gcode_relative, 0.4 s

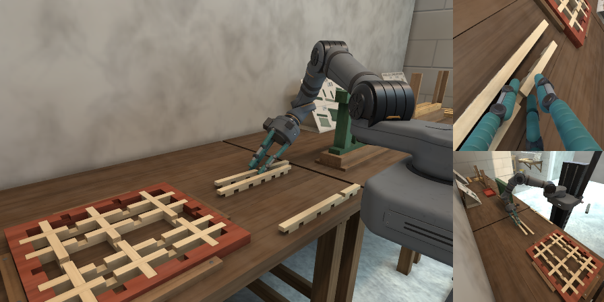R 588 -33 32, 4 78 -63, 5 63 78, 31. Base. Camera -51 684 397, 70 -64 -31, -67 -74 1

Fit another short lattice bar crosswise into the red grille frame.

G91 G1 X0.0 Y-0.2 Z-0.5 A0.0 B-0.5 C0.0 S20.2
